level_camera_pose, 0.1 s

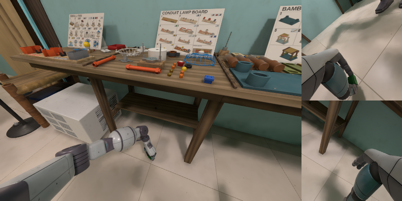R 483 502 -13, -2 100 -7, 34 7 94, 119, tips 21 -14 152, 30 130 154, 6 130 154. L -6 894 402, 0 100 0, -71 0 70, 13, tips 22 -35 153, 23 -82 154, 9 -55 79. Base. Camera 977, 0 60 80, 100 0 0
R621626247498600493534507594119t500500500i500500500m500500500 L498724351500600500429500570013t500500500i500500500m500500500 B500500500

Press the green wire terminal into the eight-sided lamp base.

L500716345500600500429500570000t502483495i503517495
